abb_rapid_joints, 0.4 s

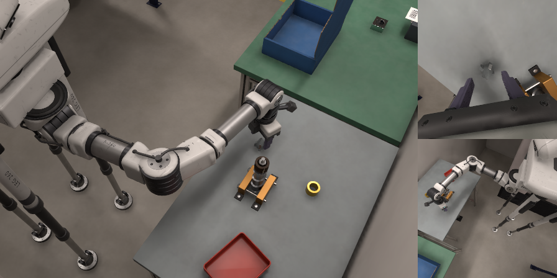R joints 10 99 -94 84 -81 86 16, 739 306 877, 1 1 -100, 83 -55 1, 58. Torso joints 580. Base. Camera 877 -356 1932, -23 47 -85, 90 43 0
MoveAbsJ [10.3,99.0,-94.2,83.7,-81.2,86.3,16.4], vmax, fine, tool0;
g_MoveTo 58.3;
Set_torso [580.4];
Set_base [0.0,0.0,0.0];

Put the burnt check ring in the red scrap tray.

MoveAbsJ [21.0,107.1,-88.0,98.0,-80.6,85.0,34.5], vmax, fine, tool0;
Set_base [-0.2,0.0,0.0];
